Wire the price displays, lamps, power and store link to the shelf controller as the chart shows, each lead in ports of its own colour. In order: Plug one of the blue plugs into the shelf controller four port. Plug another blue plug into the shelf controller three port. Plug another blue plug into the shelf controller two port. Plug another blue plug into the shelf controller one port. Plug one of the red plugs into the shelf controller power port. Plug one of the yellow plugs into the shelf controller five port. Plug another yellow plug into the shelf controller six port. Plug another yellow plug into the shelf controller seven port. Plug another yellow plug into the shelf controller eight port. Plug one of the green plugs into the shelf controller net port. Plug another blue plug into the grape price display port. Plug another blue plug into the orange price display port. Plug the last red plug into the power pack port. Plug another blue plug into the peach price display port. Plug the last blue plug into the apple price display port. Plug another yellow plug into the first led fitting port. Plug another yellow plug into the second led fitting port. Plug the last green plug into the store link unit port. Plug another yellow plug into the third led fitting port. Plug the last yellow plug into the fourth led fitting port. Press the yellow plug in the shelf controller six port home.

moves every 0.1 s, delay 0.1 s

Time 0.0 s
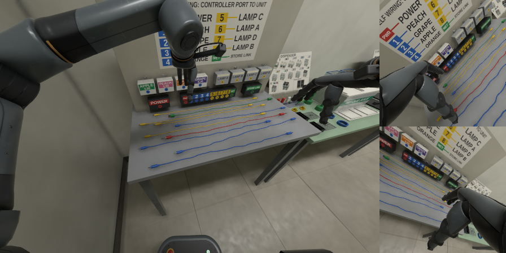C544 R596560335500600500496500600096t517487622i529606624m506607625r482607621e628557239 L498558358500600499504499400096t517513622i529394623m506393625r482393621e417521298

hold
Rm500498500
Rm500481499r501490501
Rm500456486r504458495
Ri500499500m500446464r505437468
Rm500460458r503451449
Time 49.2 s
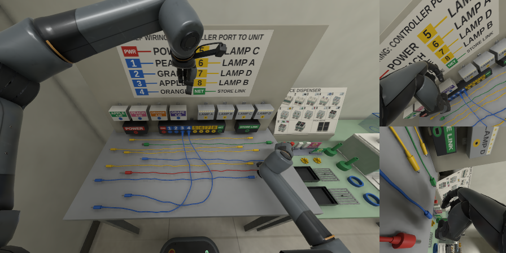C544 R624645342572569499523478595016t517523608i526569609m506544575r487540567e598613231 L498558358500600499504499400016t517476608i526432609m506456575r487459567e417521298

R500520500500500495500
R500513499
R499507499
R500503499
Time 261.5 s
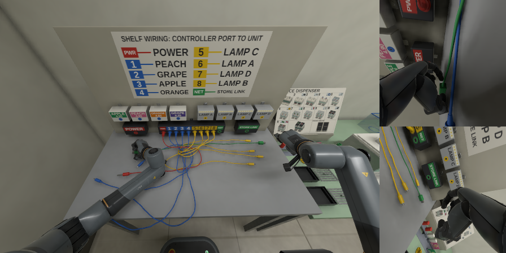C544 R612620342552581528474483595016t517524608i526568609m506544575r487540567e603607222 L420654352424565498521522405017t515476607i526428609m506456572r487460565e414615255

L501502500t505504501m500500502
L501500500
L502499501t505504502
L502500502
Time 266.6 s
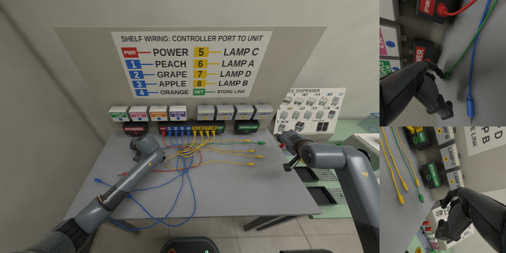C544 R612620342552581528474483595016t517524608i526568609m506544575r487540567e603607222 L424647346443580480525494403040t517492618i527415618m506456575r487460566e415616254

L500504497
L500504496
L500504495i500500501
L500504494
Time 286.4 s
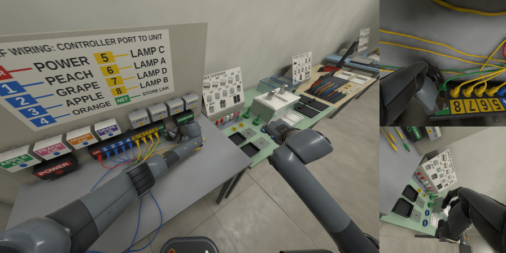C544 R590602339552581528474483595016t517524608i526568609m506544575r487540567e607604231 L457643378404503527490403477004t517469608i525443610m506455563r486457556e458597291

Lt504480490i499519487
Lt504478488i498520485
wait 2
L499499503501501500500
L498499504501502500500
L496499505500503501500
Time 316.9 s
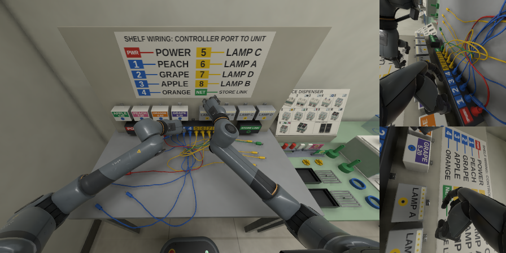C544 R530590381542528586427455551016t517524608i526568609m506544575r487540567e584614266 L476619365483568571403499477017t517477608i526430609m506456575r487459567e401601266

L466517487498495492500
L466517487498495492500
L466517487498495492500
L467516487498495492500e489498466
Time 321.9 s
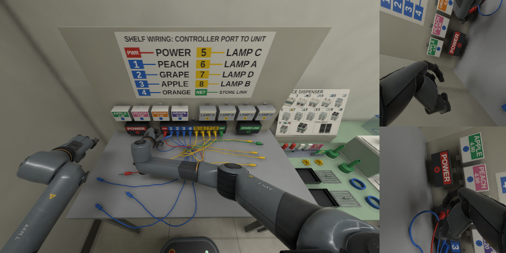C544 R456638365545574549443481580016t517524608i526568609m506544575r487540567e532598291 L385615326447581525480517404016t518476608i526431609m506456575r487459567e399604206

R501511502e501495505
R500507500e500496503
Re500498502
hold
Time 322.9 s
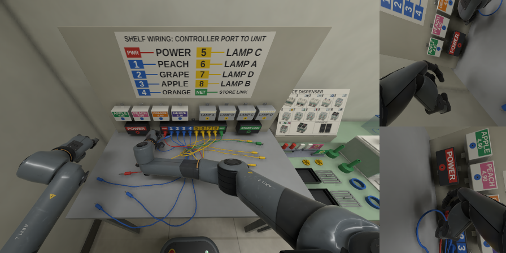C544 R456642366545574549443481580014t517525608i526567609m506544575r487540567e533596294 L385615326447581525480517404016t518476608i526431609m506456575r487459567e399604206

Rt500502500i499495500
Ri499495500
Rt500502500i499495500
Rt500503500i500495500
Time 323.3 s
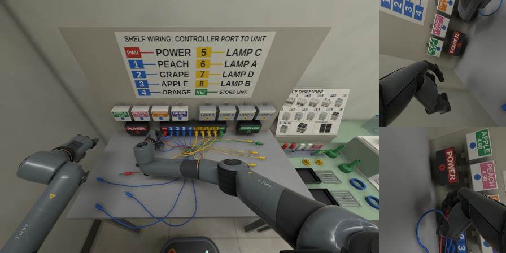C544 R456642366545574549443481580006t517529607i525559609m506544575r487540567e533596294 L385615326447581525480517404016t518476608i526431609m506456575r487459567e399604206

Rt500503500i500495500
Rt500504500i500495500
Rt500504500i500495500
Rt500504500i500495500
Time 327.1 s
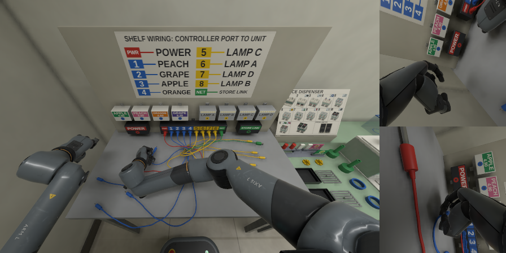C544 R447652346544576548443482580000t516539607i524548608m506545563r486543557e525588296 L385615326447581525480517404016t518476608i526431609m506456575r487459567e399604206

R501501500
hold
R500500500
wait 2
Rt505517490i499486488m500500501
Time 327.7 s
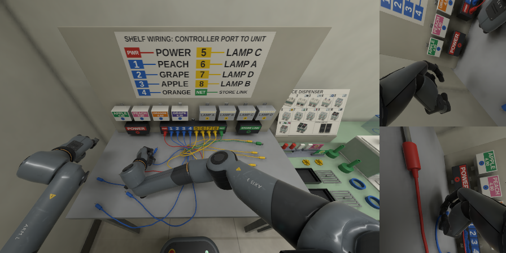C544 R447653346543577548443483580000t516539607i524548608m506545563r486543557e525588296 L385615326447581525480517404016t518476608i526431609m506456575r487459567e399604206

Rt503504498i500499496m500499505r500499504
Rt502491501i502515501m500497508r500500507
Rt502484503i502520502m500500507r500498509
Rt504481503i502521502m500501506
Rt501490502i501510501m500501504
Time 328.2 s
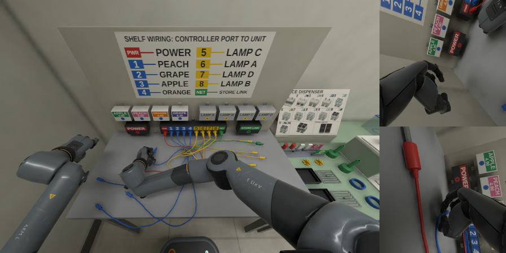C544 R447654346543577548443483580000t515536607i525555607m506543569r487542562e525588296 L385615326447581525480517404016t518476608i526431609m506456575r487459567e399604206

Rt501495499i500502500m500500503
hold
hold
hold
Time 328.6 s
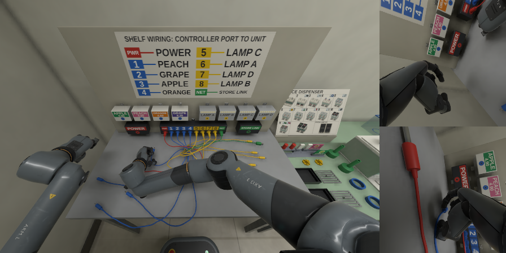C544 R447653346543577548443483580017t517523607i526569609m506544575r487540566e525588296 L385615326447581525480517404016t518476608i526431609m506456575r487459567e399604206

R500498500
R500494500
R501487501501499500500t500500501
R502479503500497501500t500501500
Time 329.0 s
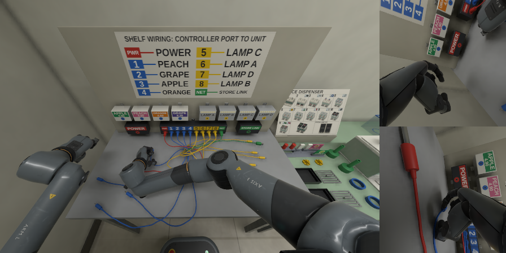C544 R447653346543577547443483580018t518522607i526569609m506544575r487540566e526588296 L385615326447581525480517404016t518476608i526431609m506456575r487459567e399604206

R504473507499494502500t500502500
R506470512499489502500e528482520
R508470516498485502500e534478521
R509471518498484503500e536478519
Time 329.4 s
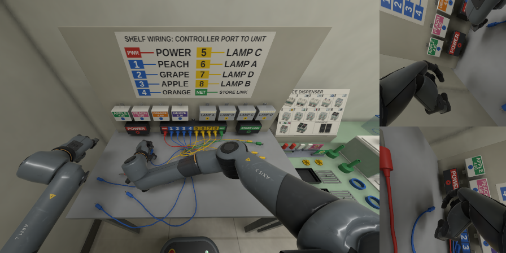C544 R448641349537578551435482574016t518524607i526569609m506544575r487540566e534583303 L385615326447581525480517404016t518476608i526431609m506456575r487459567e399604206

R508475516498486503500
R505483511498490502500
R502490506499494501500
R501497502
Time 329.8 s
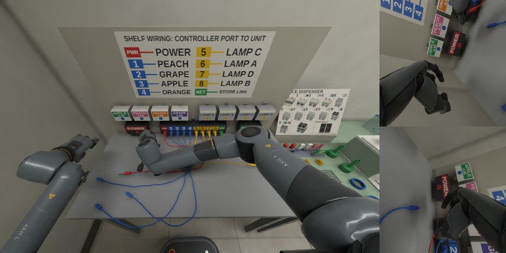C544 R451630356523580555422481560016t518524607i526569609m506544575r487540566e547575309 L385615326447581525480517404016t518476608i526431609m506456575r487459567e399604206

hold
hold
hold
hold
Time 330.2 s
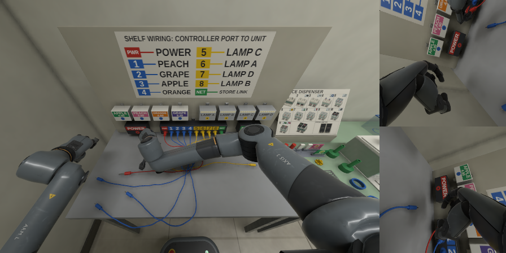C544 R451630357521581555421481558016t518524607i526569609m506544575r487540566e548574310 L385615326447581525480517404016t518476608i526431609m506456575r487459567e399604206

R498506499502496500500
R495514498505491499500
R492524498509486498500
R489532497512481498500e498511495
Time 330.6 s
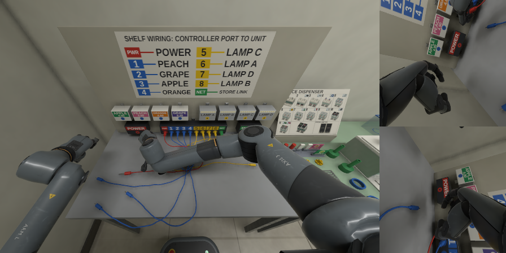C544 R450633356518578559417480552016t518524607i526569609m506544575r487540566e549575309 L385615326447581525480517404016t518476608i526431609m506456575r487459567e399604206

R488535497512480498500e497512494
R490533497510483498500
R494528497506488498500
R497523498503493499500
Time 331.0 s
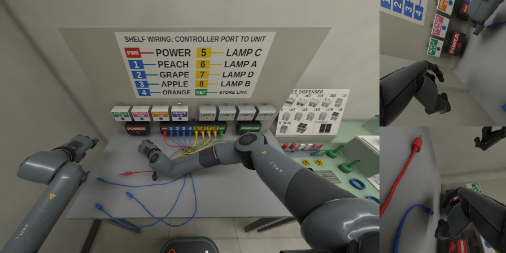C544 R444647356503566575406477524016t518524607i526569609m506544575r487540566e547581307 L385615326447581525480517404016t518476608i526431609m506456575r487459567e399604206

R499515500
R499509500
R500505500500499501500
hold
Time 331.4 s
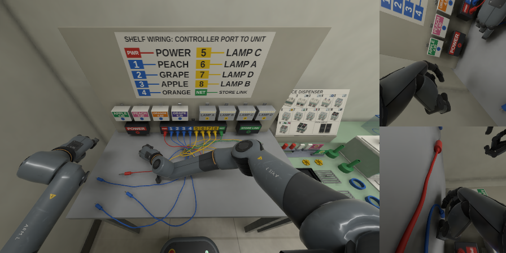C544 R443654355499564577404477518016t516524607i526569609m506544575r487540566e545585305 L385615326447581525480517404016t518476608i526431609m506456575r487459567e399604206

hold
Rt503499501
Rt504499502
hold
Rt505499502
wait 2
Rt503504500i500495500
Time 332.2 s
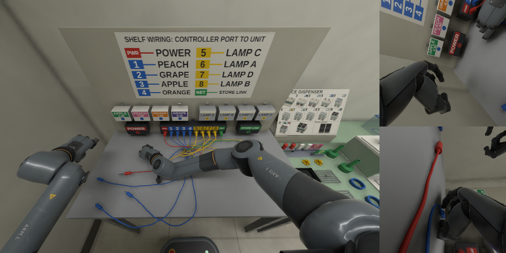C544 R443654355498564577404477516015t515524607i526569609m506544575r487540566e546585305 L385615326447581525480517404016t518476608i526431609m506456575r487459567e399604207

Rt502504500
Ri500495500
Rt502503501i500495500
Ri500495500
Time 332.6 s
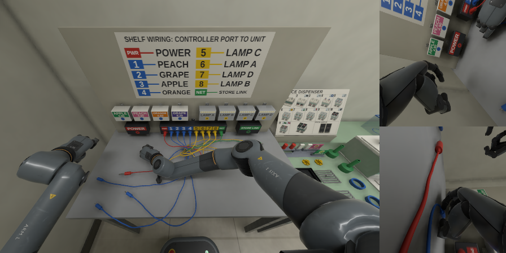C544 R443654355498564577404477516010t515527607i525564609m506544575r487540566e546585305 L385615326447581525480517404016t518476608i526431609m506456575r487459567e399604206

Rt502502500i500495500
Rt502503500i500495500
Rt501503500i499495500
Rt501503500i500495500
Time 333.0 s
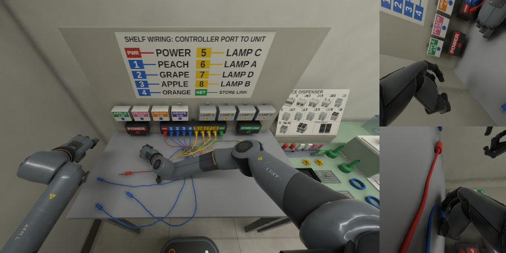C544 R443654355497564577404476516005t516530607i525559609m506544575r487540566e546586305 L385615326447581525480517404016t518476608i526431609m506456575r487459567e399604206

Rt501504500i500495500
Rt501501500i500495500
Rt501506497i499493496m500500499r500500499
Rt502514493i499486491m500500497r500500497
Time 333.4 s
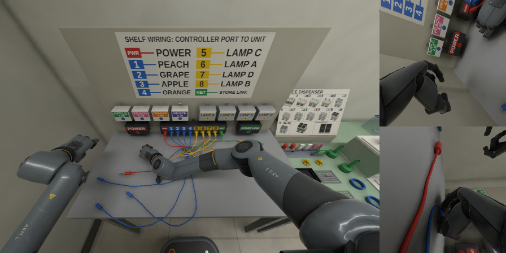C544 R443653355497564577404476516001t517532608i525557610m506544575r487540566e546586305 L385615326447581525480517404016t518476608i526431609m506456575r487459567e399604207

Rt503519489i498481486
R502502501m500500497r500500497
R502499501t504519490i498480486m500500497r500500497
R502495501m500500497r500500497
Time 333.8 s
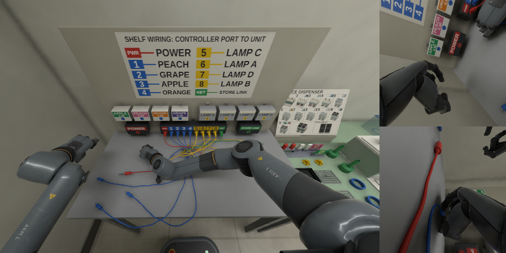C544 R443653355497564577404476517000t516534607i525557609m506544571r487540563e546586305 L385615326447581525480517404016t518476608i526431609m506456575r487459567e399604206

R502490501m500500497r500500497
R500490500t505515492i499483488m500500497r500500497e501491505
R500495500t504511495i499487491m500500497e499494503
Rt504508497i499490493m500500497r500501497
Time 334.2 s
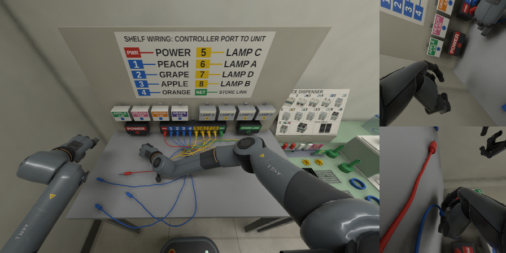C544 R443650355497564577404476517000t515534607i525557610m506544568r487540559e547583306 L385615326447581525480517404016t518476608i526431609m506456575r487459567e399604206

R500500500m500500497r500501498
Rr500501499 L500500499
L500500499
Rm500501499r500502499
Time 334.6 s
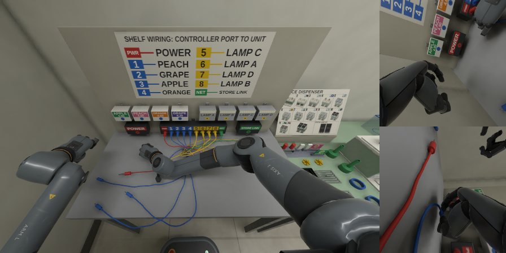C544 R443650355498564577404476517000t517534607i525557610m506544564r487541557e547583306 L385615325447581525480517404016t518476608i526431609m506456575r487459567e399604206

hold
hold
R501493500
R501484500
R501473500500500499500
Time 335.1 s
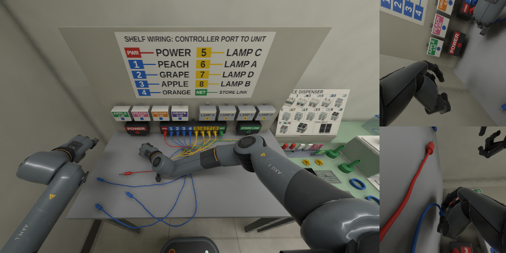C544 R444648355498564577404476517001t517534607i525557610m506545563r486543556e547582306 L385615325447581525480517404016t518476608i526431609m506456575r487459567e399604206

R503464500e509476511
R511462501500500497500e515470512
R520463502500500495500t502510496i499489493e520466511
R532465503500500493500t502512495i499487491e527462509
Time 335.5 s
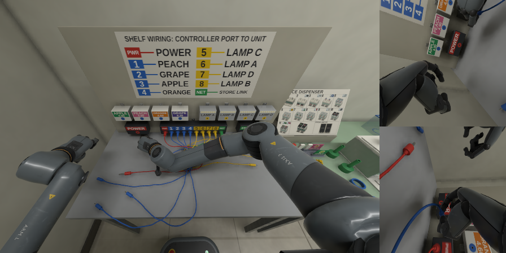C544 R447633355499564577404479516001t517534607i525556610m506545563r486543556e552572311 L385615325447581525480517404016t518476608i526431609m506456575r487459567e399604206

R542468504500499491500t503514494i499485490e535460505
R548471504500499489500t503516492i499483488e536457501
R551472505499499488500t504518491i499482487e536454497 L501500500
R548475507499500488500t504520490i499480485e532456493
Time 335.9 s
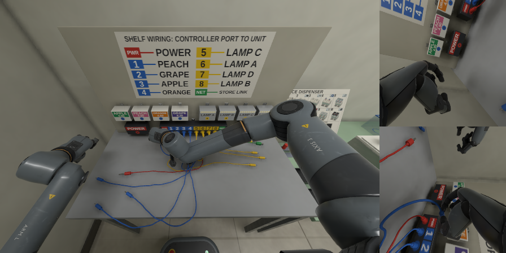C544 R463620357506564577402491515001t517534607i525556610m506545563r486543556e566555313 L385615325447581525480517404016t518476608i526431609m506456575r487459567e399604206

R543478509500500490500e528463490 L500500500
R533487513500500492500
R523495518499500494500
R513504522t504517491i498481486
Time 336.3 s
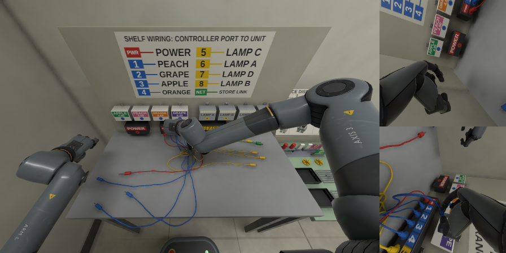C544 R483610363515562577401506514000t516534607i525557610m506545563r486543556e578540310 L385615326447581525480517404016t518476608i526431609m506456575r487459567e399604206

R505509523500500499500t504513494i499485489m500500499
R501509519t503508496i499489492
R500506512
R500503506i499489493
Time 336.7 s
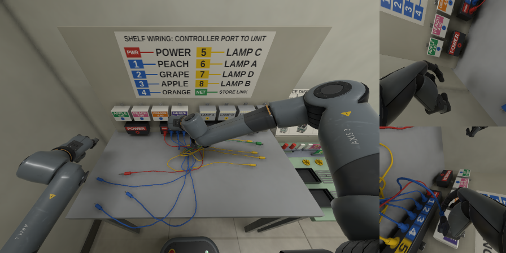C544 R485613371516562577401508514000t516534607i525557610m506545562r486543556e579541310 L385615325447581525480517404016t518476608i526431609m506456575r487459567e399604206

Rm500500501
hold
hold
hold
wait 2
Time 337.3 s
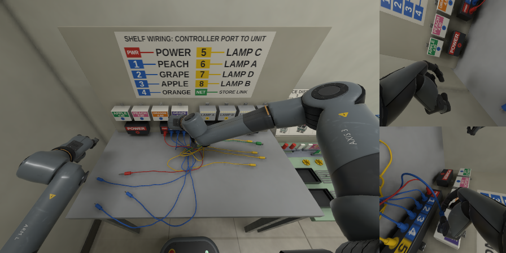C544 R485614372516562577401508514001t517534607i525556609m506545563r486543556e578542310 L385615326447581525480517404016t518476608i526431609m506456575r487459567e399604206

Re501504500
Re509520498
R500500500e512533496
Rt502509496i499489492e511536495
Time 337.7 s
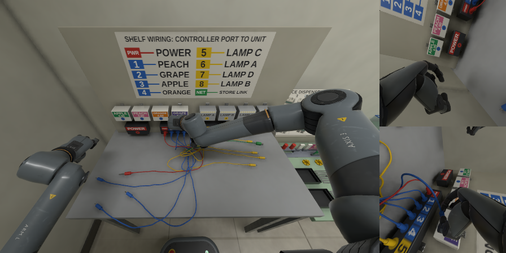C544 R485614372516562577401508514001t517534607i525556609m506545563r486543556e580545310 L385615326447581525480517404016t518476608i526431609m506456575r487459567e399604206

R500498500t502508497i499489493e509539493
Rt502509496i499489492e508540491
Re504540490
R500500500t503512495i499487491e500541489
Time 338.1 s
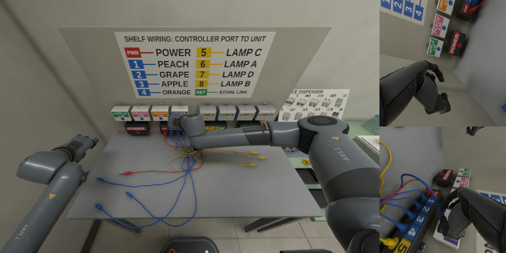C544 R485614372516562577401508514001t517533607i525556609m506545563r486543556e584562307 L385615326447581525480517404016t518476608i526431609m506456575r487459567e399604206

R500500501501500500500t502511496e498541487
Rt502508497i499490493e495542485
R500499500e491542483
Rt502509496i499489492e488539483
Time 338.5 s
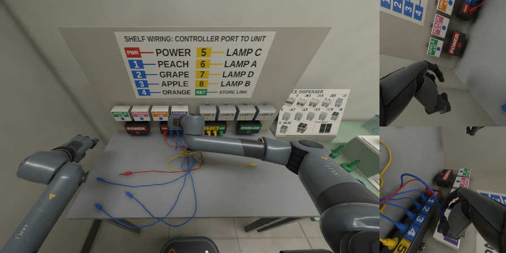C544 R485614372516562577401508514001t517533607i525556609m506545563r486543556e583580301 L385615326447581525480517404016t518476608i526431609m506456575r487459567e399604206

Ri499489493e491525488
R500500500t502508497
hold
Ri499490493
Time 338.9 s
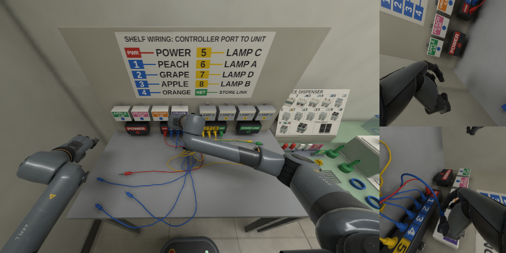C544 R485614372516562577401508514001t517533607i525556609m506545563r486543556e580591296 L385615326447581525480517404016t518476608i526431609m506456575r487459567e399604206

hold
R500500501500499500500
R499500504498497500500
R499500507497495500500
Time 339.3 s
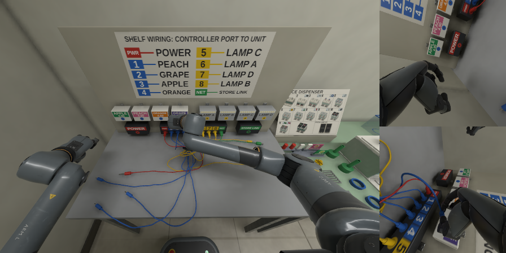C544 R485614373515562577401508513001t517533607i525556609m506545563r486543556e580591296 L385615326447581525480517404016t518476608i526431609m506456575r487459567e399604206

R500500507
R501500506
R500500505
R500499505
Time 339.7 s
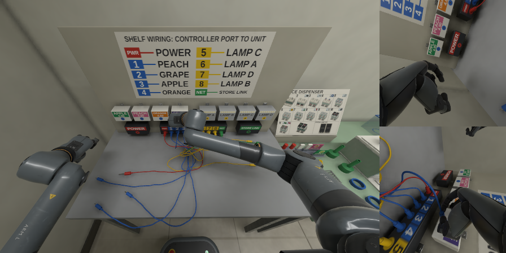C544 R484614376512564576401509509001t517533607i525556609m506545563r486543556e580588298 L385615326447581525480517404016t518476608i526431609m506456575r487459567e399604206

R500499505
R500500504
Ri499489493
Rt502511496i499488492
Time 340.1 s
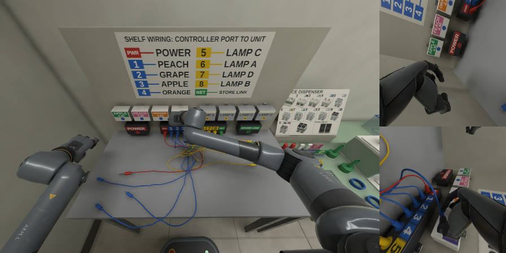C544 R484614377512564576401509509001t517533607i525556609m506545563r486543556e580588299 L385615326447581525480517404016t518476608i526431609m506456575r487459567e399604206

Rt502514494i499486490
Rt503516493i499484489
Rt503518492i499482487
Rt503520490i498481485
hold
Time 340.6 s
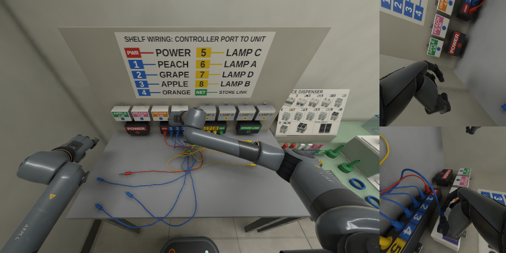C544 R484614377512564576401509509001t517533607i525556609m506545563r486543556e580588299 L385615326447581525480517404016t518476608i526431609m506456575r487459567e399604206

hold
R499500503501499500500t504520490
R499500505502499500500
R501500507
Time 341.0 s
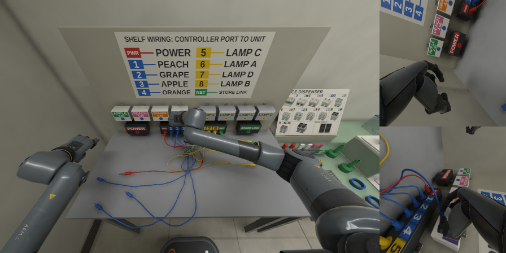C544 R484614378512563576401508509001t516533607i525556609m506545563r486543556e580588299 L385615326447581525480517404016t518476608i526431609m506456575r487459567e399604206

R502500509501500500500
R502500510
R502500512501500500500
hold
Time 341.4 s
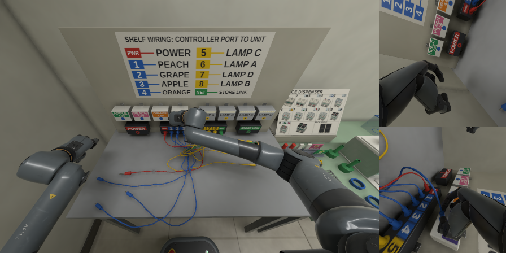C544 R484614380511562577401508508001t516533607i525556609m506545563r486543556e579588299 L385615326447581526480517404016t518476608i526431609m506456575r487459567e399604207

hold
hold
hold
hold
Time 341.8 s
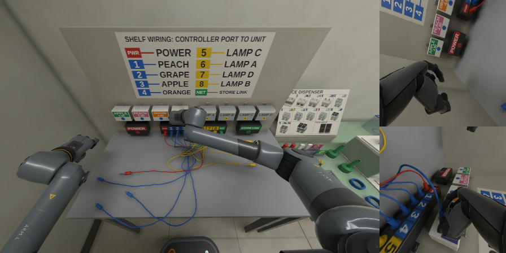C544 R484614381511562578401508508001t516533608i525556608m506545563r486543556e579588299 L385615326447581525480517404016t518476608i526431609m506456575r487459567e399604206

hold
R500501503
R499500500
R499500499
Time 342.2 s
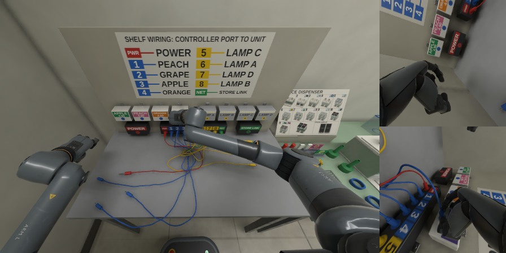C544 R484614381511562578401508508001t516533608i525556608m506545563r486543556e579588299 L385615326447581525480517404016t518476608i526431609m506456575r487459567e399604207

R500501498
hold
R500500498t504517491i499484489
R499500498t504513494i499488492m500500499
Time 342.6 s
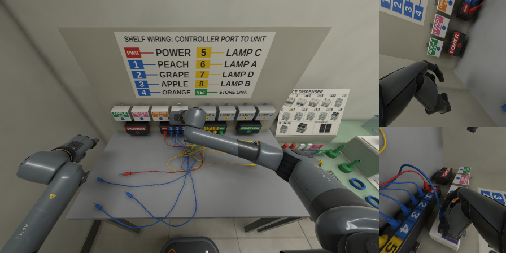C544 R484614380512562578401508508001t516533608i525556609m506545563r486543556e579588299 L385615326447581525480517404016t518476608i526431609m506456575r487459567e399604206

Rt504515493i499486491
Rt504517491i499485489
Rt505519490i499483488m500500501
R500500498t505521488i499481486
hold
Rt504516492i499485490
